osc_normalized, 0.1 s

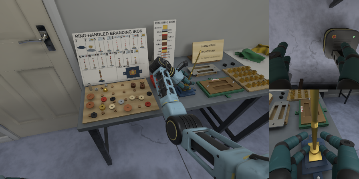R 567 -412 850, -11 -84 -53, -99 13 0, 26, tips 19 -21 131, 19 21 131, -19 19 133, -19 -17 133. L 251 370 788, 0 0 -100, 0 -100 0, 112, tips 19 66 131, 19 -66 131, -19 -66 131, -19 66 131. Base. Head -12 45. Camera 133 -16 1302, 69 -15 -71, -21 -98 0

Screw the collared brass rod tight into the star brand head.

[0.000, 0.000, 0.000, -0.001, 0.001, 0.006, 0.54, 0.000, 0.000, 0.000, 0.000, 0.000, 0.000, 0.000, 0.022, 0.006, 0.000, -0.024, 0.009, 0.000, 0.000, 0.000, 0.000, 0.000, 0.000, -1.00, 0.000, 0.000, 0.000, 0.000, 0.000, 0.000, 0.000, 0.000, 0.000, 0.000, 0.000, 0.000, 0.000, 0.000, 0.000, 0.000, 0.000]
